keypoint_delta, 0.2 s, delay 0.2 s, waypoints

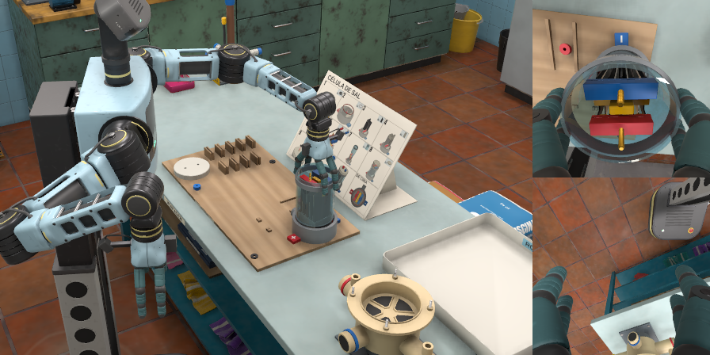R -223 930 1063, 0 100 0, -10 0 100, 112, tips 19 -66 131, 19 66 131, -19 66 131, -19 -66 131. L 140 1054 1665, 0 100 0, 58 0 -81, 112, tips 19 63 131, 19 -65 131, -19 -64 131, -19 63 132. Base. Camera 1248, 0 53 85, 100 0 0

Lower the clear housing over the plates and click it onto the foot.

R500500500t500500500i500500500m500500500r500500500 L499506498492500514510499489t499478505i500536505m500536505r500466505 B500500500
